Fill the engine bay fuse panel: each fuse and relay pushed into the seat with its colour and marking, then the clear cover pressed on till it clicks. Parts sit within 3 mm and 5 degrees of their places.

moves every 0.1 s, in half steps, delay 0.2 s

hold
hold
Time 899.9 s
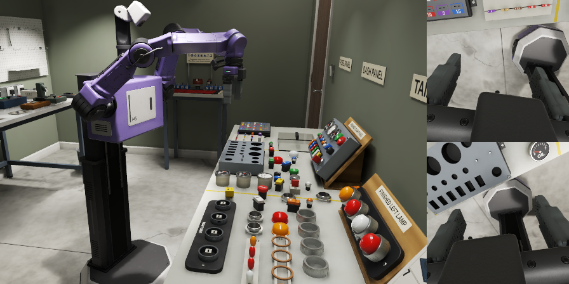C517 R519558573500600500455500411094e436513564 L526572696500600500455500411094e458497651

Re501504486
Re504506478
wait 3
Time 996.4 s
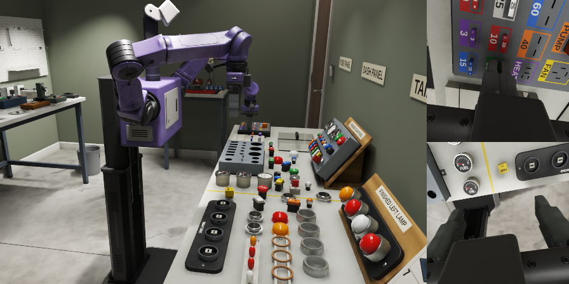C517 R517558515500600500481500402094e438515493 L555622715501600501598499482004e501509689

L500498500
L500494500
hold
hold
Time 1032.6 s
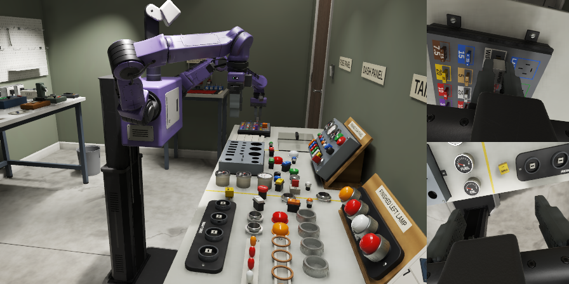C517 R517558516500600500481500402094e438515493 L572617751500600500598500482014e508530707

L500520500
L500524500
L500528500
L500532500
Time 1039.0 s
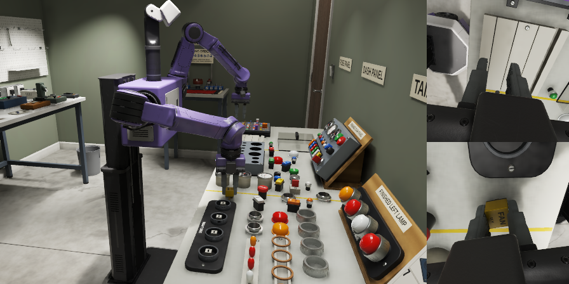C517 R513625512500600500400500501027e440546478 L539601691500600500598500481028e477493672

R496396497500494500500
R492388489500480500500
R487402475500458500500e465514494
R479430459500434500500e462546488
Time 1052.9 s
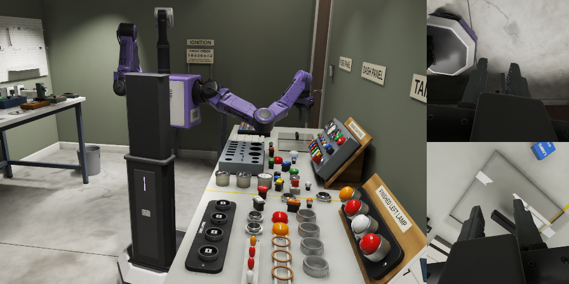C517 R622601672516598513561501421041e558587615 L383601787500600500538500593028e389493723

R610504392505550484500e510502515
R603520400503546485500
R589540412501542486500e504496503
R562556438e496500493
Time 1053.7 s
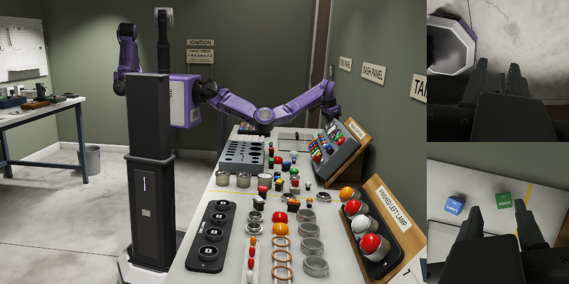C517 R651609644532594507519500402044e558587616 L383601787500600500538500593028e389493723

hold
hold
hold
R500520500499498498496
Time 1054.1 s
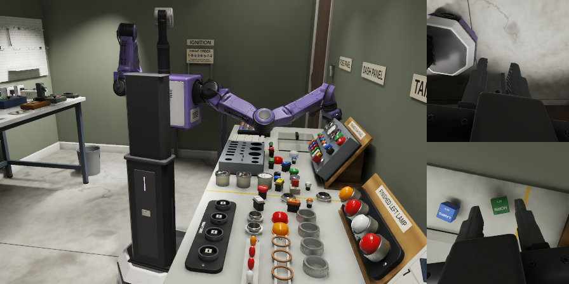C517 R651611643533594506518500402044e558587616 L383601787500600500538500593028e389493723

R501542502499498498493
R502562499
R502572499500496500500
R502568499e487524500
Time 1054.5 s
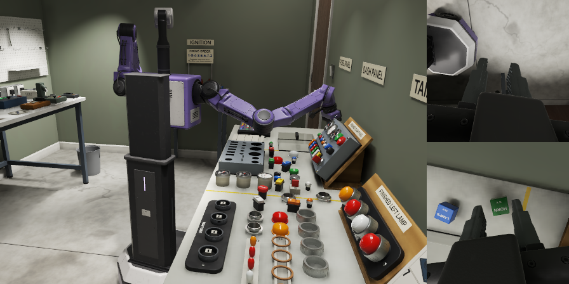C517 R651614643534594506519499402037e557589615 L382601787500600500538500593028e389493723

R500558500
R500538500
hold
hold
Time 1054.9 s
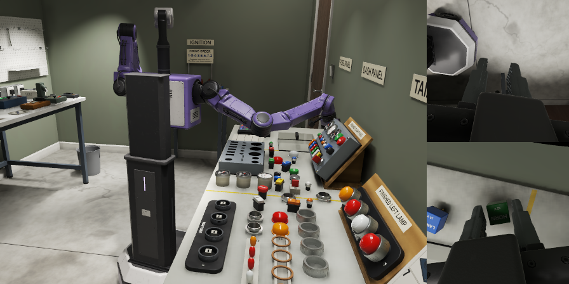C517 R652624643533594507520500402037e555592615 L383601787500600500538500593028e389493723

hold
hold
R499500503502500499463
hold
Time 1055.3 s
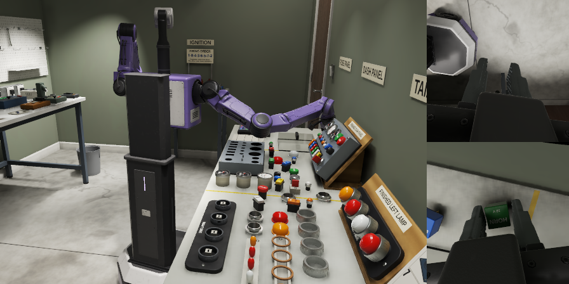C517 R652626643533594507520500402037e555592615 L383601787500600500538500593028e389493723

hold
R500500500
hold
R500498500
R500494500
R500474500
R497450499
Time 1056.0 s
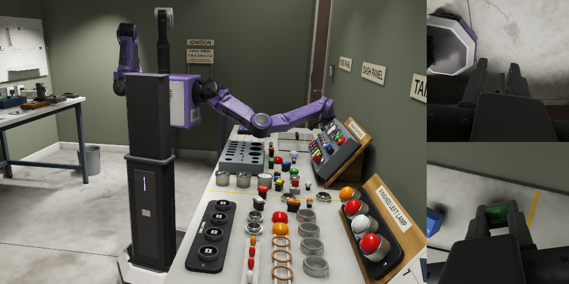C517 R651626643534594507520500402027e555592615 L383601787500600500538500593028e389493723

R488424502e506484499
R469408505e501488493
R436416511e483506482
R403432517e463522468
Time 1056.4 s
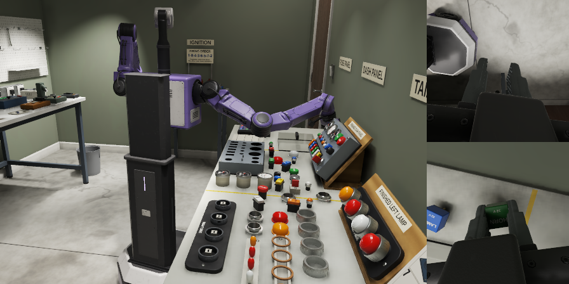C517 R651619643534594508521500402027e555590615 L383601787500600500538500593028e389493723

R378452522e448530457
R365462524e441526452
R359468525e437518450
R358470527499498503500e437508450
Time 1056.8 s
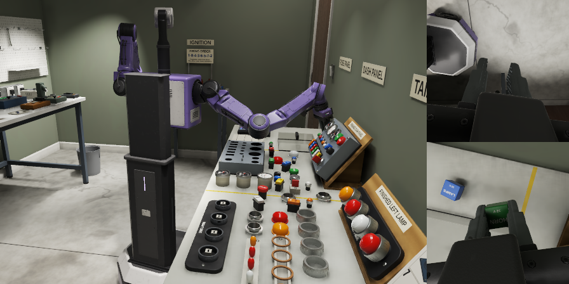C517 R637608646535594508520500402027e548594609 L383601787500600500538500593028e389493723

R359474538499488503500e443500453
R367476552499474503500e453496462
R382482576499450503500e473498478
R401486595499430503500e495502498
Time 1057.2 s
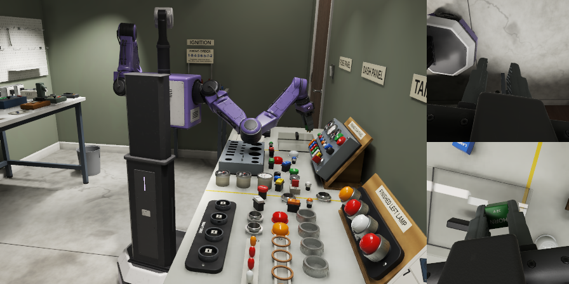C517 R615603651534594508523500403027e539595602 L383601787500600500538500593028e389493723

R425492610499412503500e518508517
R446496617499402503500e536510533
R459498619501396502500e547508543
R465500618501394502500e553502549
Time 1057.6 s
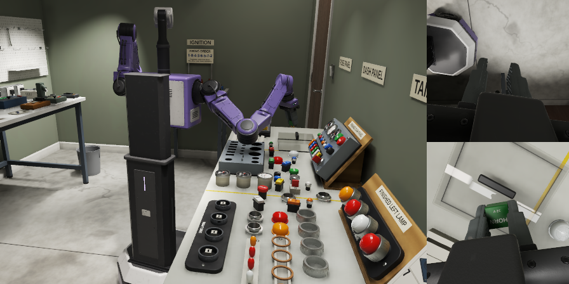C517 R601601663530594517551499414027e538596602 L382601787500600500538500593028e389493723

R467500617500394500500e557496552
R466498615502396499500e558488555
R467498613502396499500e562478558
R466498611502396499500e564458552
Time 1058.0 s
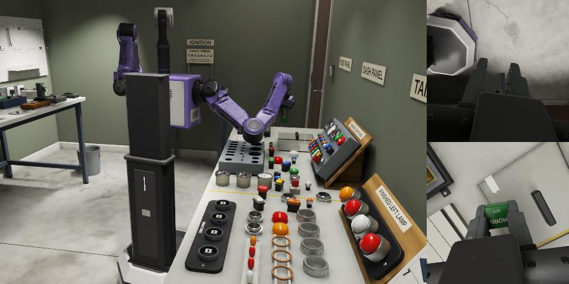C517 R595601684513594531592500460027e549595611 L383601787500600500538500593028e389493723

R468498610500396500500e567444553
R468500607500396500500e568420552
R467500605501396502500e567400555
R469500604503396501500e564372557
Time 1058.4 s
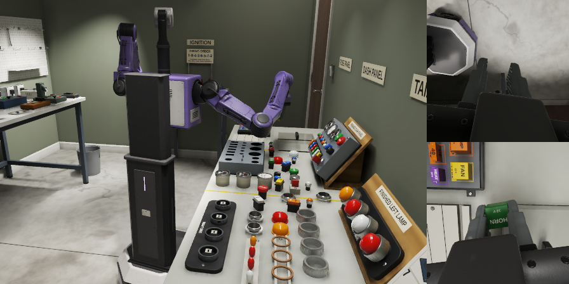C517 R590601701495594533599500515027e559588619 L383601787500600500538500593028e389493723

R469498604503396501500e559356573
R469500604503396501500e549342592
R471506604502398499500
R475518602502402499500
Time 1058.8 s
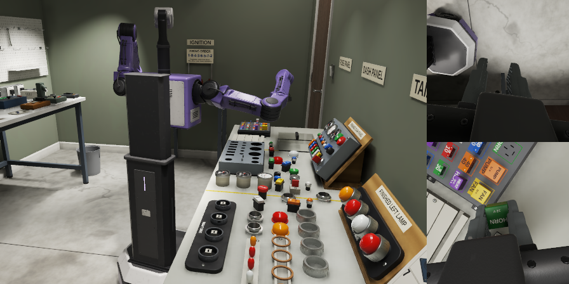C517 R585601717477594525575501566027e569566630 L383601787500600500538500593028e389493723

R479546588502414499500
R483572570503432501500
R489584544503456501500
R494576523
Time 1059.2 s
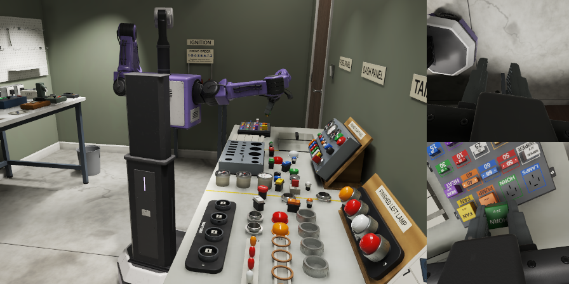C517 R581604732468594510533501594027e572547649 L382601787500600500538500593028e389493723

R498552510
R499528503
hold
hold
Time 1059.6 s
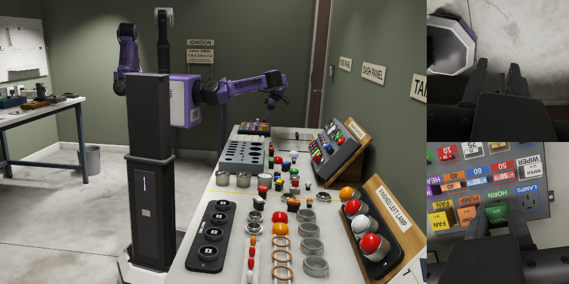C517 R580615736466594506519500598027e572547655 L383601787500600500538500593028e389493723

hold
hold
R499504498
R499510498
R500514500
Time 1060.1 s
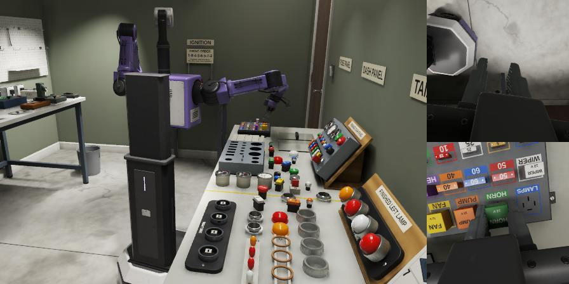C517 R580616736466594507519500598027e572547655 L383601787500600500538500593028e389493723

R500516500
R500516500
R500518500
R500520500
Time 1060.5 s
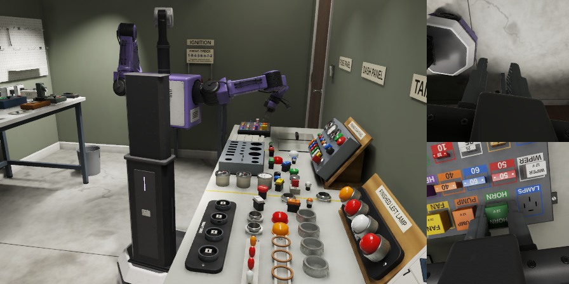C517 R580618736466594507519500598027e572548655 L383601787500600500538500593028e389493723

R500522500
R500526500
R500532500
R500536500
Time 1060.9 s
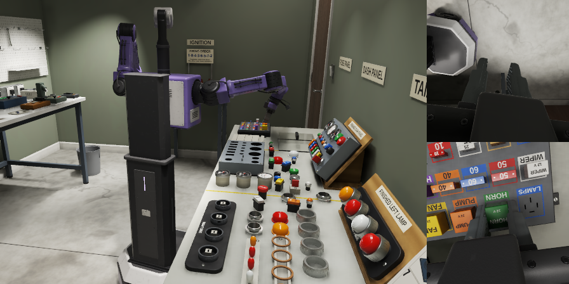C517 R580619736466594507519499598027e572548655 L382601787500600500538500593028e389493723

R500540500
hold
R500530500
R500514500
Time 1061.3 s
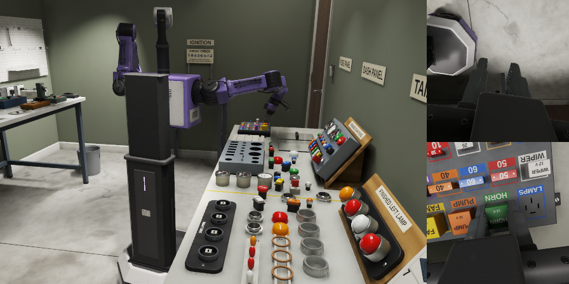C517 R580620736467594507519499598027e572548656 L382601787500600500538500593028e389493723

R500498500
R500496500
R500494500
hold
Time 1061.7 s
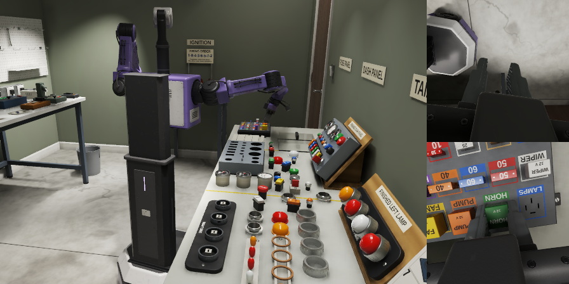C517 R580620736466594507519500598027e572548655 L382601787500600500538500593028e389493723

hold
hold
R500498500500500500510
R500500500500500500508
hold
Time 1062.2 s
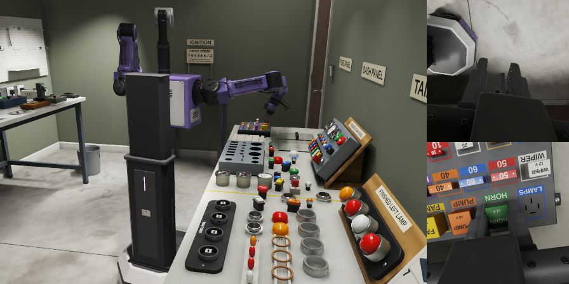C517 R580620736466594507519500598036e572548655 L383601787500600500538500593028e389493723

R500498500
R500478500
R500452500
R501420497500504500500
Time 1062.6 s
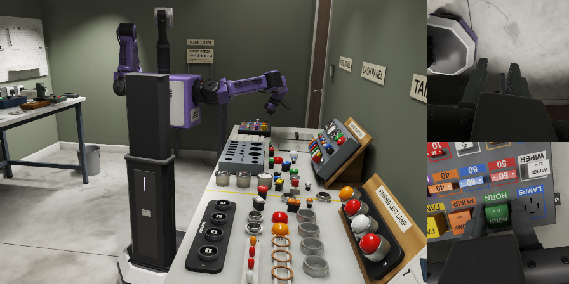C517 R580620736466594507519500598035e572548655 L383601787500600500538500593028e389493723

R507402492499512498500
R524406476498536496500
R544426459497562495500
R563456444496584493500
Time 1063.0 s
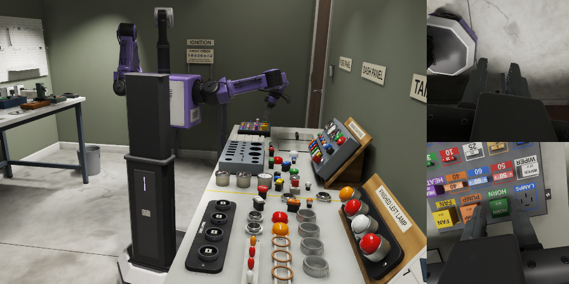C517 R581606735468594509525500597035e571545652 L382601787500600500538500593028e389493723

R570480436494596492503
R574494434494600492500
R575500431492604493500
R575502431490604494500e491596444
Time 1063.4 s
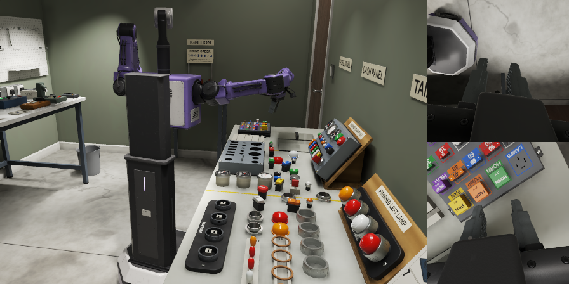C517 R591601726479596519567500575038e571553638 L383601787500600500538500593028e389493723

R577504428490606494500e487580455
R578502425489606497500e486562465
R578502420487606498500
R578500420488606499500
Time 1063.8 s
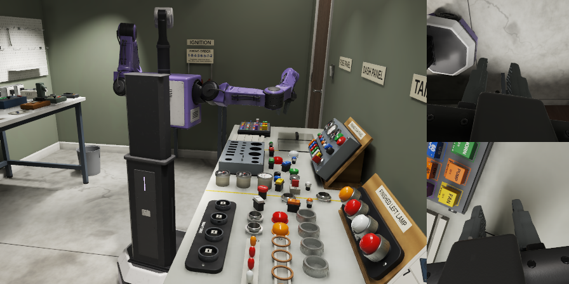C517 R603601715493597523596500528038e569567630 L383601787500600500538500593028e389493723

R577502419488606499503
R575502420488606502500
R575502420488606502500
R573502421488606504500
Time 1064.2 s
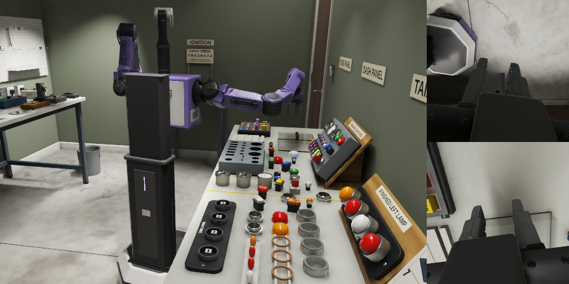C517 R615601703504598518596501472041e568571627 L383601787500600500538500593028e389493723

R571500420489606506500
R571500420490606507500
R569500421493606508500
R567500422494604510500
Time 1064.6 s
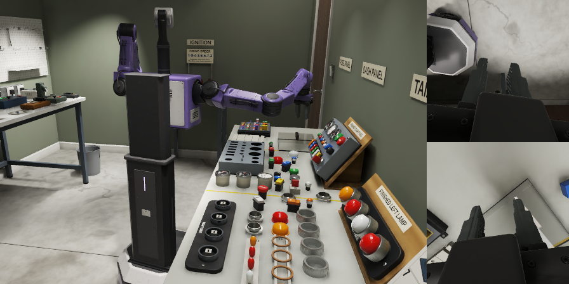C517 R624601692508599509571500430041e567571626 L383601787500600500538500593028e389493723

R568500423496604509503
R566498424496604509500
R566502424498604510500
R562518429500600509500
